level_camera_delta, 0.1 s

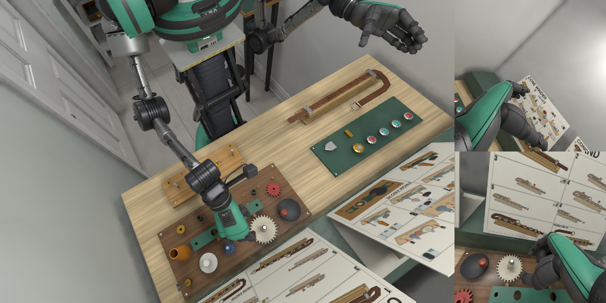R 3 635 69, 32 94 8, 23 1 -97, 21, tips 15 22 125, 15 72 126, 6 44 75, -10 40 66, -21 39 59. L 334 379 430, -10 5 -99, -99 2 10, 96, tips 15 12 123, 21 -106 124, 4 -106 125, -13 -107 122, -28 -104 102. Base. Camera 770, -9 91 41, 100 9 0

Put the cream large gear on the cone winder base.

R516530492499504498501t500500500i500500500m500500500r499500500l501500500 L500500500500500500500 B500500500
